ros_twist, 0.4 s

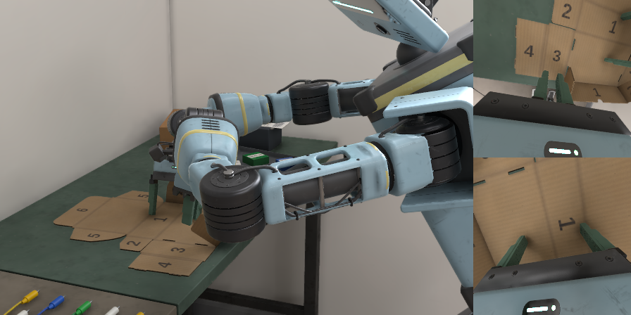R 668 -25 17, -1 31 -95, 100 4 0, 105. L 546 159 96, 22 -14 -97, 0 -99 14, 16. Base. Camera -56 1475 680, 34 -89 -30, -94 -35 -1

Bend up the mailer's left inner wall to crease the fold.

right_twist: {linear: {x: 0.000, y: 0.000, z: 0.000}, angular: {x: 0.00, y: 0.00, z: 0.00}}
right_gripper: {position: 0.105}
left_twist: {linear: {x: 0.073, y: 0.134, z: -0.129}, angular: {x: 0.12, y: 0.44, z: 0.06}}
left_gripper: {position: 0.050}
cmd_vel: {linear: {x: 0.000, y: 0.000}, angular: {z: 0.000}}
